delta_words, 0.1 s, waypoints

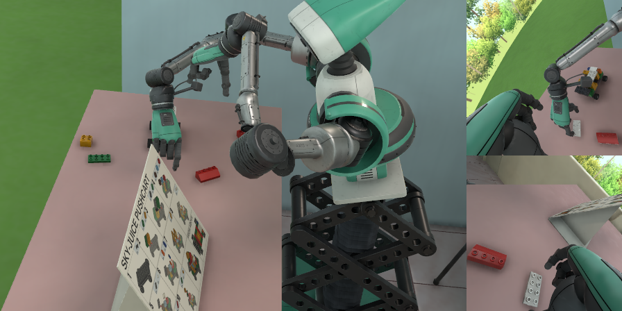R -74 1182 1692, 0 100 3, 29 3 -96, 47, tips 16 4 123, 15 89 124, 7 44 74, -10 40 66, -21 39 60. L 11 924 1650, -1 100 -1, 88 0 -47, 61, tips 15 5 124, 15 -98 125, 6 -44 74, -10 -40 66, -22 -39 59. Base. Camera 1251, 5 57 82, 100 -8 0

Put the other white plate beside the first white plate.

R left 2 down 15 near 15 tipnear 1 ccw 8 open 1t499500500i500500500m500500500r500500499l500500500 L left 1 down 1 tipaway 0 close 1t500499500i500500500m500500500r500499499l500500499 B500500500
